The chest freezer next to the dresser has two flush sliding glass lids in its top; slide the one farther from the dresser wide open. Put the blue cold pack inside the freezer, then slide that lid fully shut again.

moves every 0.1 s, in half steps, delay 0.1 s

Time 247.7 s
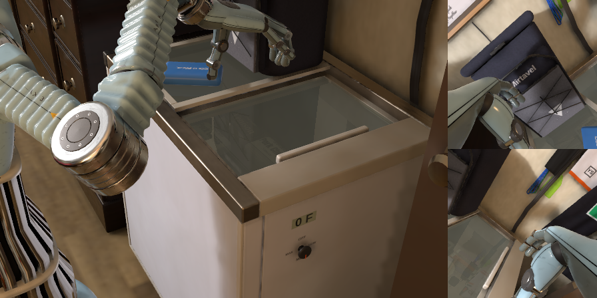C535 R507617485500600500589500547108t516523626i525655627m507655627r489656622l472656603e457604400 L472603594500600500411500454108t516477626i525345627m506345627r489344622l472344603e387594620

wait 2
R499502504500498500500
R500506508497494501500
R500510513496490501500
R499514516493488502500
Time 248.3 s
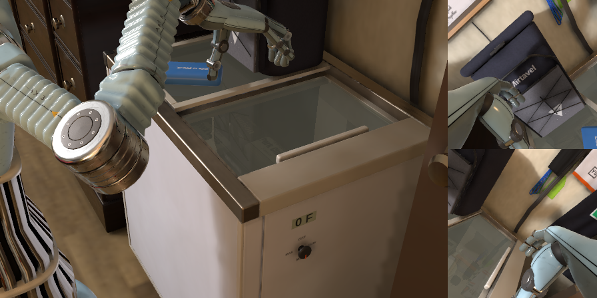C535 R507618486499600499587501549108t516523626i525655627m507655627r489656622l472656603e457603401 L472603594500600500411500454108t516477626i525345627m506345627r489344622l472344603e387594620

R500518521493484502500 L498498499
R499520523493482502500
R500524527491478501500
R499528529491476503500e516498516
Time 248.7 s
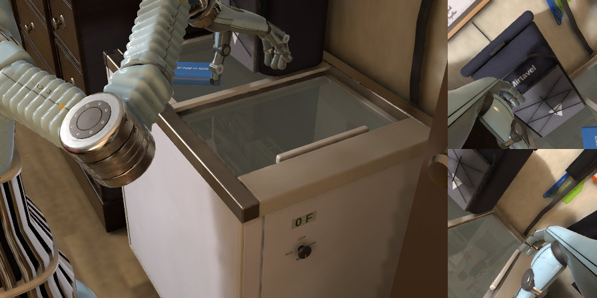C535 R507623491498600492580506560108t516523626i525655627m507655627r489656622l472656603e459602403 L471603594500600500411500454108t516477626i525345627m506345627r489344622l472344603e387593620

R499530531491474503500e514490515
R501532530489472501500e514488515
R501534530489470501500e513488512
R502536528490470499500e512484514
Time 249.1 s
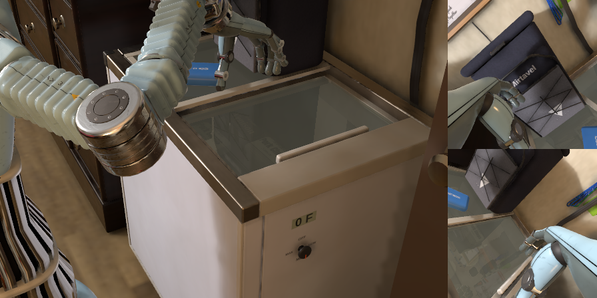C535 R508630497499598483565514575108t516523626i525655627m507655627r489656622l472656603e463600406 L471603594500600500411500453108t516477626i525345627m506345627r489344622l472344603e387593620

R503536524490470499500e510478514
R506536521490472499500e510476514
R510536516492472498500e510476516
R511538512492472498500e509480511
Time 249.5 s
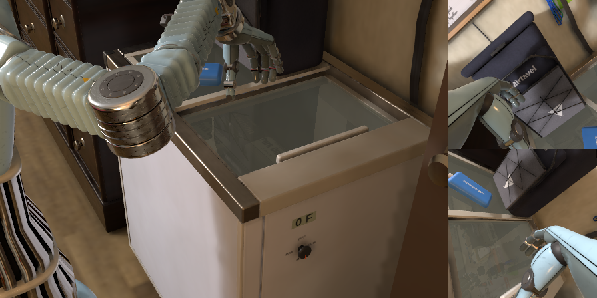C535 R509638502504596474546521586108t516523626i525655627m507655627r489656622l472656603e467596410 L471603594500600500411500453108t516477626i525345627m506345627r489344622l472344603e387593620

R515536507491474495500e505476512 L500500500e500500500
R519534500492476493500e503474509 Le500500500
R523530495494478492500e500472508
R524530489494480492500e500472508
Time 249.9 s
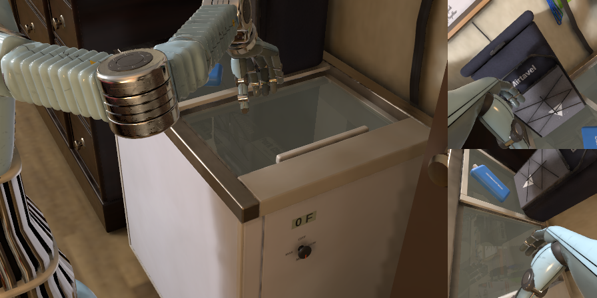C535 R513646503513594469529526592108t516523626i525655627m507655627r489656622l472656603e468591414 L471603594500600500411500453108t516477626i525345627m506345627r489344622l472344603e387593620

R526528483492482491500e498474506
R530526478493484489500e498478506
R531522474493486489500e498478506
R530518470493488489500e495476503
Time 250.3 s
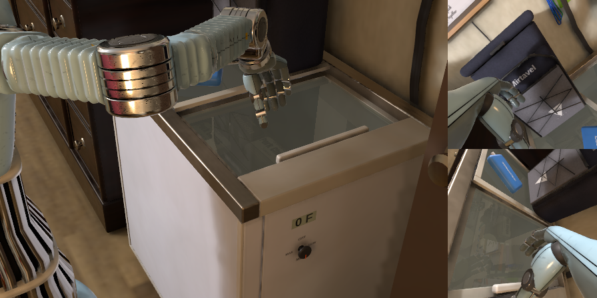C535 R520652499524591466518530594108t516523626i525655627m507655627r489656622l472656603e468586415 L472603594500600500411500454108t516477626i525345627m506345627r489344622l472344603e387594620

R531516468493488487500e495478503
R531516468495490488500e496486501
R530512465495492488500e494482500
R527510467493494489500e496486501
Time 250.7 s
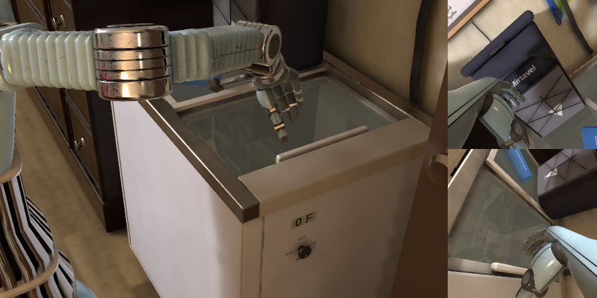C535 R528656491535587465513533594108t516523626i525655627m507655627r489656622l472656603e467581416 L472603594500600500411500454108t516477626i525345627m506345627r489344622l472344603e387594620

R525506468495496490500e494488498
R522506471494496492500e494488498
R519502474496496492500e496488501
R515502480496498492500e496492499
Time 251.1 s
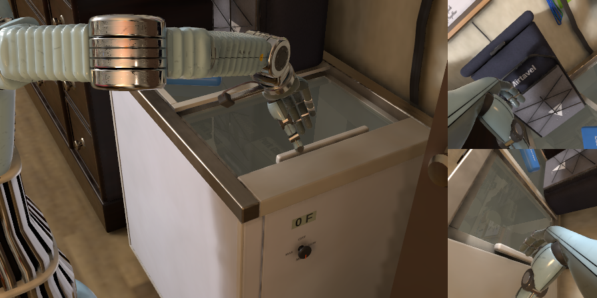C535 R534657484542583463511536593108t516523626i525655627m507655627r489656622l472656603e466578416 L471603594500600500411500454108t516477626i525345627m506345627r489344622l472344603e387593620

R512502483497498495500e497498497
R506502487499498497500e498498499
R504500495499500497500
hold
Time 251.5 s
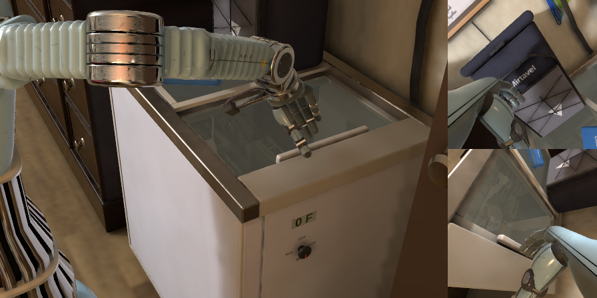C535 R536658481546581462511537592108t516523626i525655627m507655627r489656622l472656603e466577415 L472603594500600500411500454108t516477626i525345627m506345627r489344622l472344603e387594620

hold
hold
R498512499
R498526499
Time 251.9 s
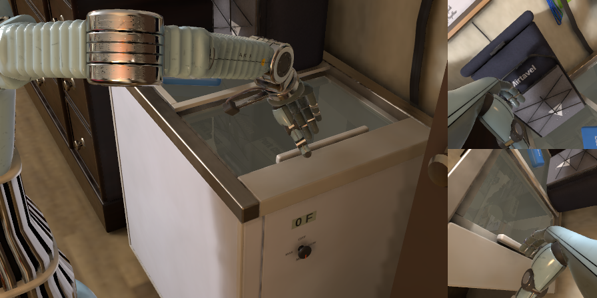C535 R536658481546580462512537592108t516523626i525655627m507655627r489656622l472656603e465577415 L472603594500600500411500454108t516477626i525345627m506345627r489344622l472344603e387594620

R500532500
R500530500
R498526499
R497520501
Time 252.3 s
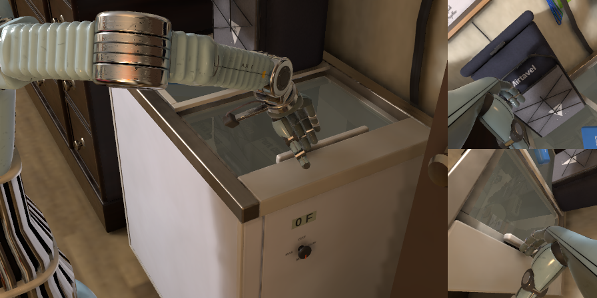C535 R536665481546580462512537592108t516523626i525655627m507655627r489656622l472656603e467578417 L472603594500600500411500454108t516477626i525345627m506345627r489344622l472344603e387594620

R495514503
R496512505
R493510508i503504499
R489510515
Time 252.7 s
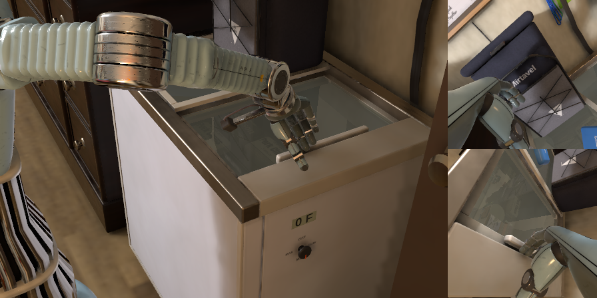C535 R535665482546581463512536593108t516523626i522651628m507655627r489656622l472656603e468579417 L471603593500600500411500454108t516477626i525345627m506345627r489344622l472344603e387594620

R484510524i504507498
R479510533
R473510546i505509497
R467510559i505509497
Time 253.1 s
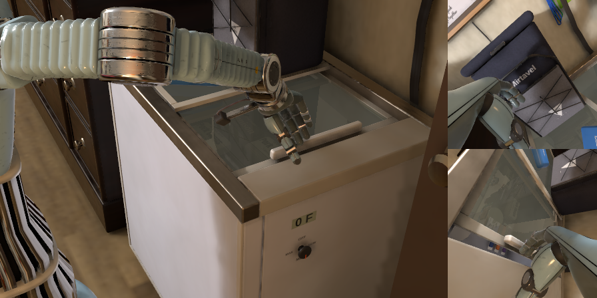C535 R532665488546581463513535593108t516523626i523651629m507655627r489656622l472656603e469578419 L471603594500600500411500454108t516477626i525345627m506345627r489344622l472344603e387594620

R459510571i506510497
R453510582i506510497
R449510589i506510496
R446510590i505510496 L499502502
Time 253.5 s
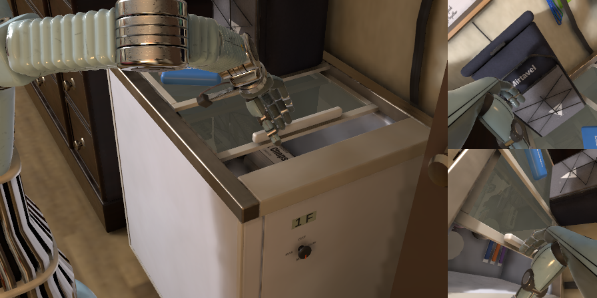C535 R524665505546581463512535593108t516523626i525654628m507655627r489656622l472656603e473577426 L471603594500600500412500453108t516477626i525345627m506345627r489344622l472344603e387594620

R447510588 L492508504499504496500
R448510584 L482514509499508491500
R453510575 L467524517497512484500
R461510563i504505498 L460530519495514482500
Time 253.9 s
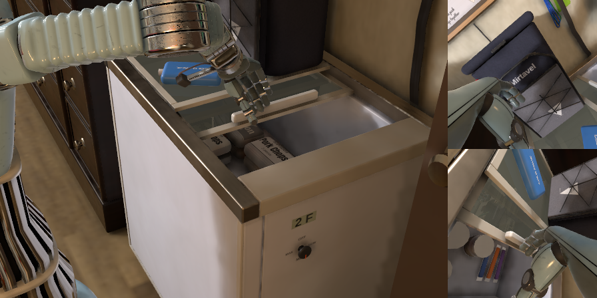C535 R514666524546581463513536593108t516523626i525658627m507655627r489656622l472656603e479578440 L469605595505600499410504457108t516477626i525345627m506345627r489344622l472344603e382595621

R470506547 L464524516497512484500
R479502533i502503498e505492537 L474516511499508489500
R488502517i501502499e502492521 L486510504499504496500
R494502505i501501499 L498504499
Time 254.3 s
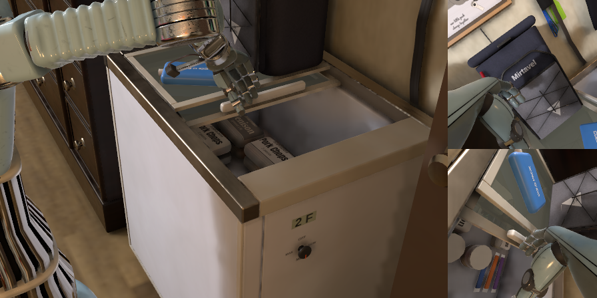C535 R509666533546580462512537592108t516523626i527658626m507655627r489656622l472656603e482578450 L462610598515599497408513464108t516477626i525345627m506345627r489344622l472344603e360598623

Ri501501499
Ri501501499 L500498500500500500500
Ri500500499
hold
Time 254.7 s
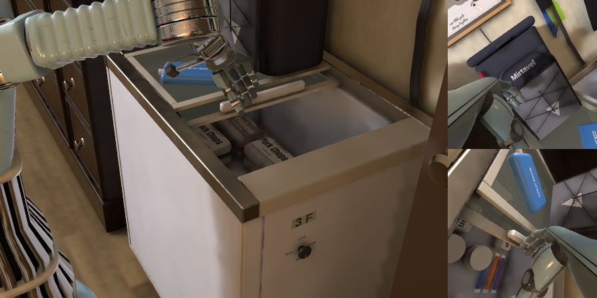C535 R509667533546580462512537592108t516523626i526658626m507655627r489656622l472656603e482578450 L462610598515599497407513465108t516477626i525345627m506345627r489344622l472344603e359598623

R500496500i499500500
R501482498501500503500
R501464498506500506500i499499501
R491448514513500511500i499498501
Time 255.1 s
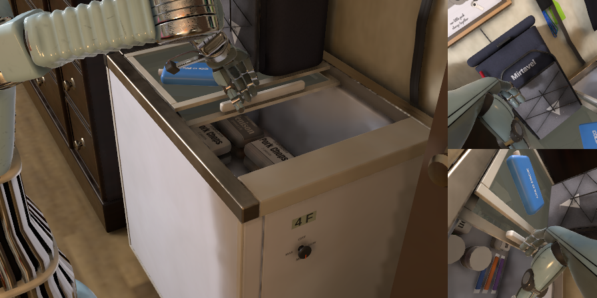C535 R508664533544581463511536592108t516523626i525657626m507655627r489656622l472656603e482577450 L462611598515599496407513465108t516477626i525345627m506345627r489344622l472344603e359598623

R481442534519502514500
R466456556520504517500
R452478571520502517500
R446496577518502516500e511512545
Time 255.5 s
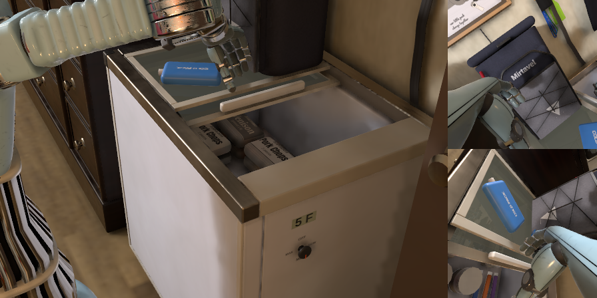C535 R502654543535590474510524597108t516523626i525656627m507655627r489656622l472656603e480574448 L462610598515599497407513465108t516477626i525345627m506345627r489344622l472344603e359598623

R446506577518502516500e511516552 L500500500
R446508579519502514500
R444508577519502514500
R447506574519502514500
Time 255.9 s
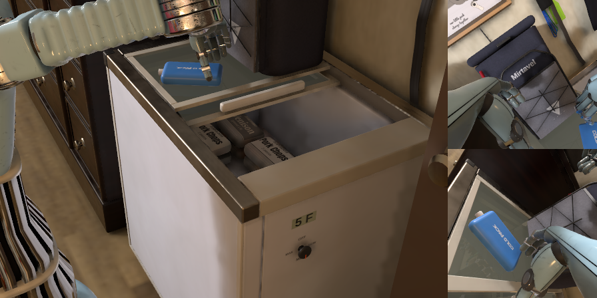C535 R490655561523596486509512599108t516523626i525656627m507655627r489656622l472656603e483578459 L462611598515599497407513465108t516477626i525345627m506345627r489344622l472344603e359598623

R452506567517502512500
R463506551514500509500
R474504536510500507500
R488502517
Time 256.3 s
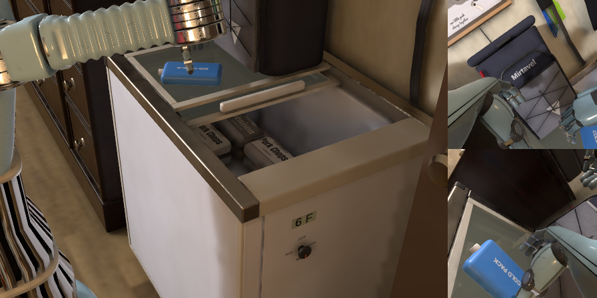C535 R480657575515599497509502600108t516523626i525656627m507655627r489656622l472656603e485586468 L462611598515599497407513465108t516477626i525345627m506345627r489344622l472344603e359598623

R497502503
hold
hold
R499516497e501510503
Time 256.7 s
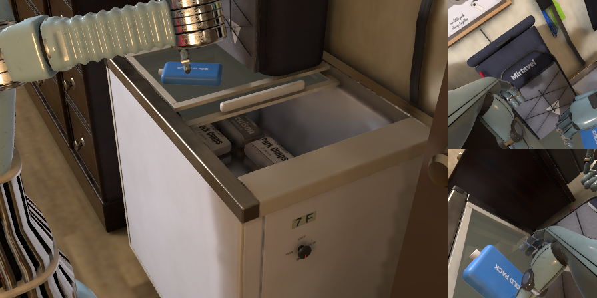C535 R479657577514599498510501600108t516523626i525656627m507655627r489656622l472656603e485588470 L462611598515599497407513465108t516477626i525345627m506345627r489344622l472344603e359598623

R499532497e503522505
R498538499e503528503
R498538499e503532503
R499534497e502528501
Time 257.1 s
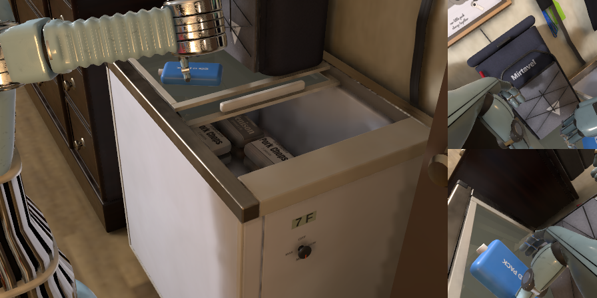C535 R479664577514599498510500600108t516523626i525656627m507655627r489656622l472656603e486592470 L462610598515599497407513465108t516477626i525345627m506345627r489344622l472344603e359598623

R501530498e502524501
R500516500e501514503
Re500506500
hold
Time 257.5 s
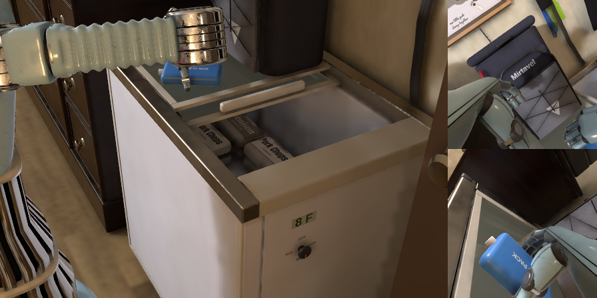C535 R479669577514599498510501600108t516523626i525656627m507655627r489656622l472656603e486597471 L462611598515599496407513465108t516477626i525345627m506345627r489344622l472344603e359598623

Rt500505500i500493500m500494500r500494500l500497503
Rt500509502i500487500m500488500r500488500l500491503
Rt500510501i500488500m500488500r500488500
Rt500510500i500488500m500488500r500488500l500488500
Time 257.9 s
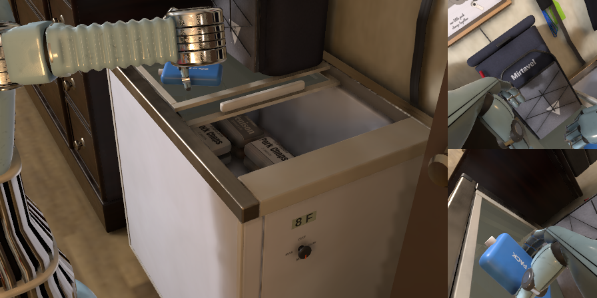C535 R479669577514599498510501600100t516529627i525645627m506646627r489647622l472648607e486598471 L462611598515599496407513465108t516477626i525345627m506345627r489344622l472344603e359598623

Rt500512500i500488500m500488500r500488500l500489499
Ri500501500m500501500r500495500l500496499
Rt500505499i500500501m500500501r500495500l500496499
R498500499t500507502i500491501m500495500r500499500l500496500
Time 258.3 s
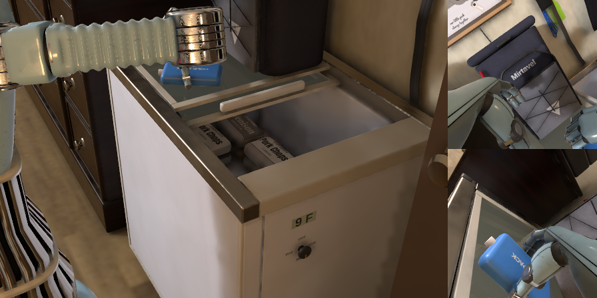C535 R479669577514599498510501600092t516534627i525642627m506642627r488641622l472638606e486597471 L462611598515599497407513465108t516477626i525345627m506345627r489344622l472344603e359598623

Rt500511503i500482501m500488500r500496501
Rt500518503i499480502m500487500r500495501
Rm500490500
hold
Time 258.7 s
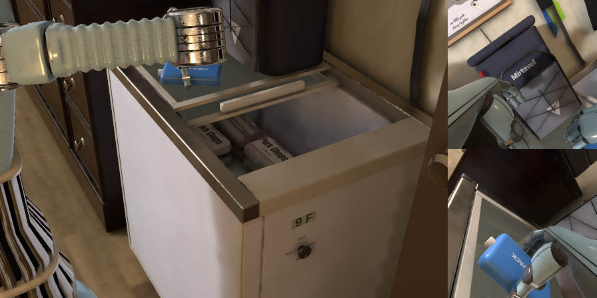C535 R479669577514599498510500600087t516535629i525639627m506639627r488639622l472634606e486598471 L462611598515599497407513465108t516477626i525345627m506345627r489344622l472344603e359598623

Rm500490500
hold
hold
R501498498
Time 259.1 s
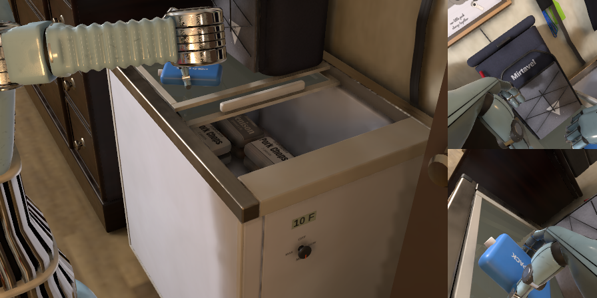C535 R479669577514599498510500600087t516536629i524639627m506639627r488639622l472634606e486598471 L462611598515599497407513465108t516477626i525345627m506345627r489344622l472344603e359598623

R501494498
R500488500
R500480500
R499470496
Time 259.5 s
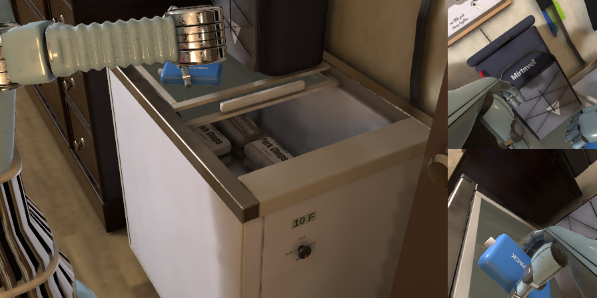C535 R479668577514599498510501600087t516536629i524638627m506639627r488639622l472634606e486597470 L462611598515599496407513465108t516477626i525345627m506345627r489344622l472344603e359598623

R499460489
R510452474500506500500
R523452459499512502500e497456457
R527454454499512504500
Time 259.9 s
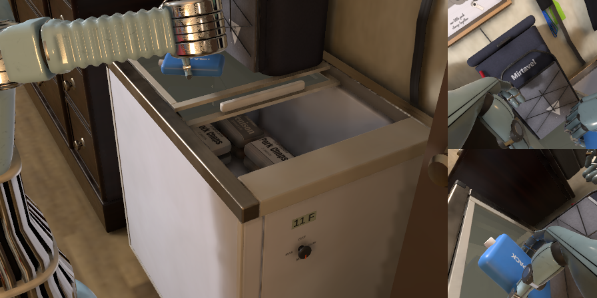C535 R481659572514599498513500599087t516536629i524638627m506639627r488639622l472634606e486591467 L462611598515599496407513465108t516477626i525345627m506345627r489344622l472344603e359598623

R527460454498512506500
R522470463499510504500
R516480476497508501500
R508488488
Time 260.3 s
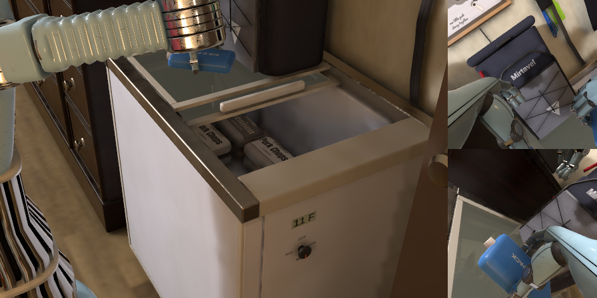C535 R486652563510599496521501598086t516536629i524638627m506639627r488639622l472634606e484584457 L462611598515599496407513465108t516477626i525345627m506345627r489344622l472344603e359598623

hold
hold
Rt499516501r501496501
R501498498
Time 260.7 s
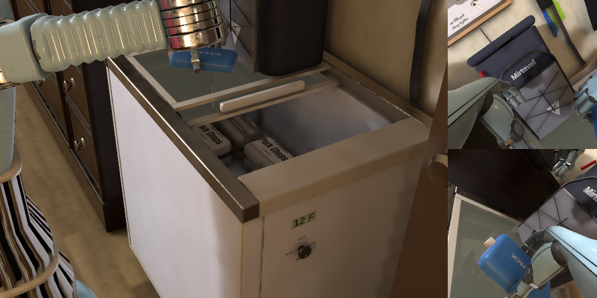C535 R487651562510599495522502597087t516536629i524638627m506639627r488639622l472634606e484583456 L462611598515599497407513465108t516477626i525345627m506345627r489344622l472344603e359598623

R509500490500502500500
R521500479499504502500
R537502468499508504500
R552504455497510503500
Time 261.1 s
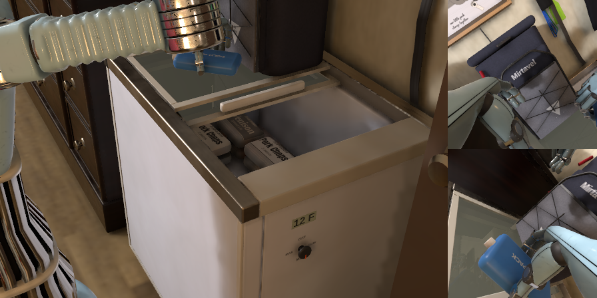C535 R490652559509599495524503597087t515535629i525638627m506639627r489639623l472634606e484583454 L462611598515599496407513465108t516477626i525345627m506345627r489344622l472344603e359598623

R562504448497512503500e492488460
R572504445497512503500e492490464
R576504444495512503500e489494467
R576504444495514503500e492496472
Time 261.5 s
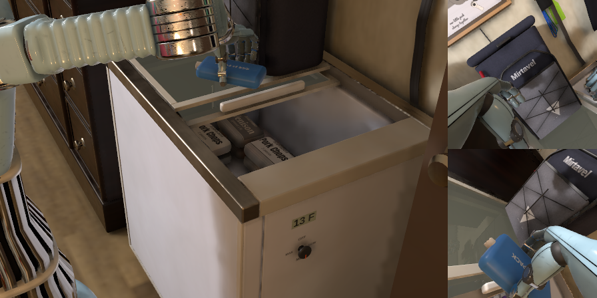C535 R505653547505599491533506594087t515535629i525638627m506639627r489639623l472634606e482581445 L462611598515599496407513465108t516477626i525345627m506345627r489344622l472344603e359598623

R578504447497514503500e493498477
R577506449497514503500
R571506453495512503500
R561502459497510501500
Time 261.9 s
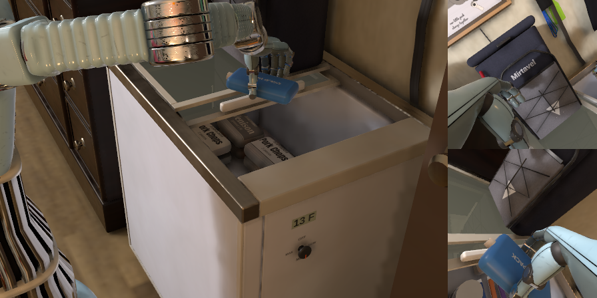C535 R521655535501599488542510590087t515535629i525638627m506639627r489639623l472634606e481581440 L462611598515599497407513465108t516477626i525345627m506345627r489344622l472344603e359598623

R545500470497508501500
R529500480
R514498490498502499500
R503498497501502498500
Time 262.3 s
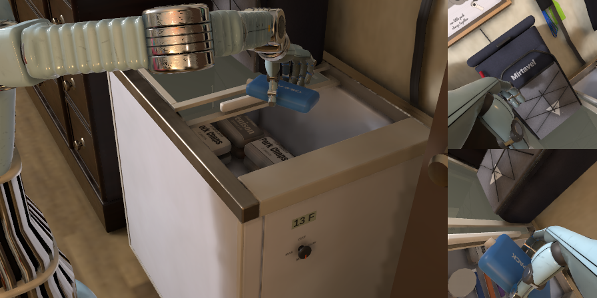C535 R530656529499599486546513588087t515535629i525638627m506639627r489639623l472634606e481584438 L462611598515599497407513465108t516477626i525345627m506345627r489344622l472344603e359598623

R500496500
hold
R498498499 L500500500
R498508499e504524495 L500510500e504512501
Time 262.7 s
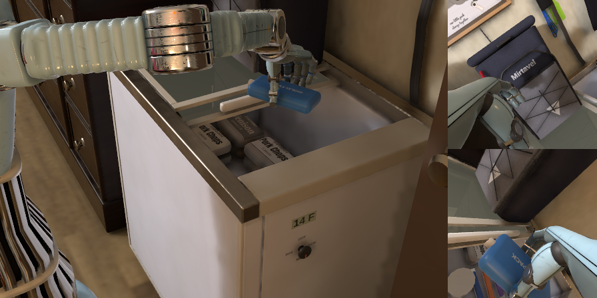C535 R531656529500599487546512588087t515535629i525638627m506639627r489639623l472634606e480584438 L462611598515599497407513465108t516477626i525345627m506345627r489344622l472344603e359598623

R499524502499500502500e510560488 L500526500e507532504
R502542501e513584485 L502542501e510546507
R503550499t501517501r500497500e513590485 L504550501499500502500e510554509
R498552499500500500500e512590487 L500554500e506552506
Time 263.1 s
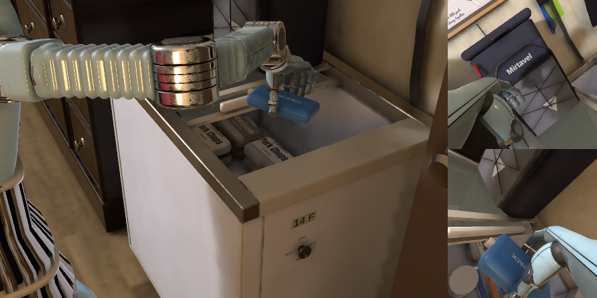C535 R531664529499599486546513588088t515535629i525638627m506639627r489639623l472634606e482595436 L463618599515599496407513464108t516477626i525345627m506345627r489344622l472344603e360605624

R498548499e511578491 L498550499e502548507
R500544500e511568493 L498544499e502542507
R500540500e511568493 L498542499e504542508
R498538499e509568492 L498540499e504540508
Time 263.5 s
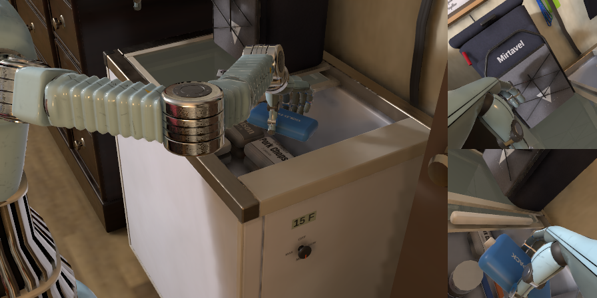C535 R531675529499599486546513588089t516533628i525639627m506640627r489640622l472634606e485613434 L463630598515599496407512465108t516477626i525345627m506345627r489344622l472344603e361616626

R497534501e509568492 L498538499e503538505
R497526501e508566494 L497530497e501532504
R498514499501500498500e506556494 L496516499501500498500e501522504
R498500499e503536497 L496502499
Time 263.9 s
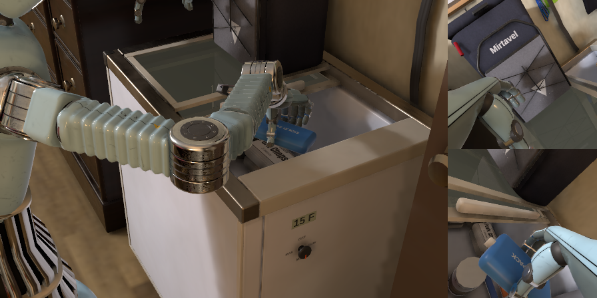C535 R531683529499599486547513588089t516533628i525639627m506640627r489640622l472634606e487629432 L463637598515599496407513465108t516477626i525345627m506345627r489344622l472344603e361624627

R498494499
hold
hold
hold
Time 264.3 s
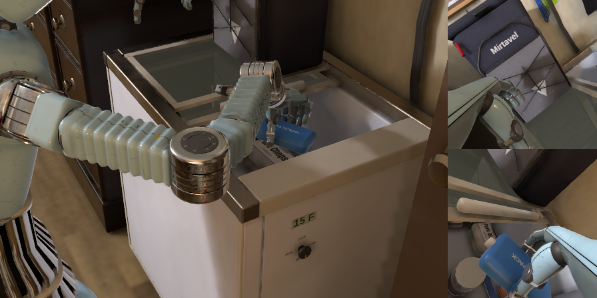C535 R530682529500599487547512588089t516533628i525639627m506640627r489640622l472634606e487633431 L462637598516599497407513465108t516477626i525345627m506345627r489344622l472344603e361625627

L498500499
R501500503500502500500
R505506506500504500500
R510514509502510501500e505500510
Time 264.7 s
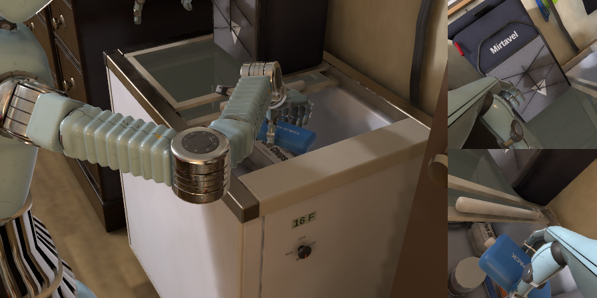C535 R531683529499599486548512587089t516533628i525639627m506640627r489640622l472634606e487634432 L462637598516599497407513465108t516477626i525345627m506345627r489344622l472344603e361625627

R514522515502516501500e508498515
R519530521502518501500e511500524
R521536526502520501500e513498531
R523542528502522501500e515496540
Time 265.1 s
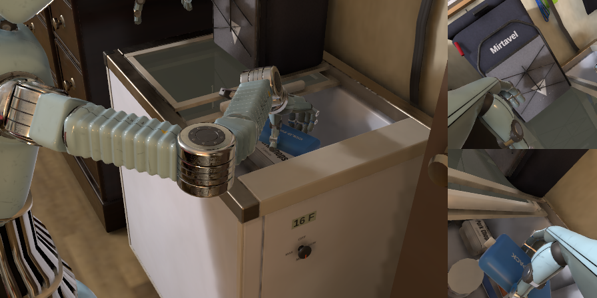C535 R535689533496599488558512581089t516533628i525639627m506640627r489640622l472634606e489634436 L462637598516599497407513465108t516477626i525345627m506345627r489344622l472344603e361625627

R524544531504524501500e515494545
R521544532504524501500e516490549
R519544531504520499500e515486553
R518540531504516499500e512478554
